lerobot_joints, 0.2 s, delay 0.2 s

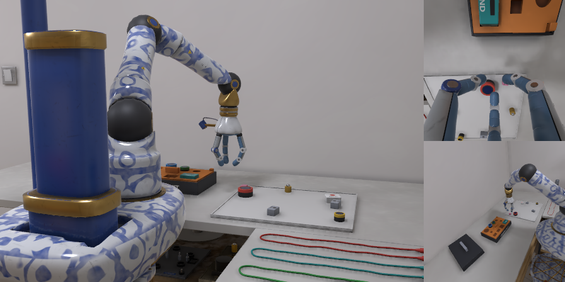R joints -25 44 -53 100 42 59 -11, 524 -95 113, -1 2 -100, 85 -53 -2, 34, tips 0 -25 146, 21 12 146, -21 13 146. Torso joints 527. Base. Camera -862 -522 401, 93 32 -15, 33 -94 -1
{"j1.pos": -25.0, "j2.pos": 44.1, "j3.pos": -52.9, "j4.pos": 99.5, "j5.pos": 41.8, "j6.pos": 59.0, "j7.pos": -11.4, "grip.pos": 24, "thumb_x.pos": 0.0, "thumb_y.pos": -25.1, "thumb_z.pos": 146.5, "index_x.pos": 21.4, "index_y.pos": 12.4, "index_z.pos": 146.2, "middle_x.pos": -21.5, "middle_y.pos": 12.7, "middle_z.pos": 146.3, "t1.pos": 527.3, "forward.pos": 0.0, "left.pos": 0.0, "turn_left.pos": 0.0}

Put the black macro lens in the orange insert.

{"j1.pos": -14.5, "j2.pos": 42.7, "j3.pos": -53.9, "j4.pos": 103.1, "j5.pos": 41.4, "j6.pos": 57.6, "j7.pos": -24.4, "grip.pos": 24, "thumb_x.pos": 0.0, "thumb_y.pos": -24.6, "thumb_z.pos": 146.1, "index_x.pos": 21.8, "index_y.pos": 12.8, "index_z.pos": 146.3, "middle_x.pos": -21.8, "middle_y.pos": 13.0, "middle_z.pos": 146.4, "t1.pos": 526.0, "forward.pos": 0.2, "left.pos": -0.2, "turn_left.pos": 0.0}
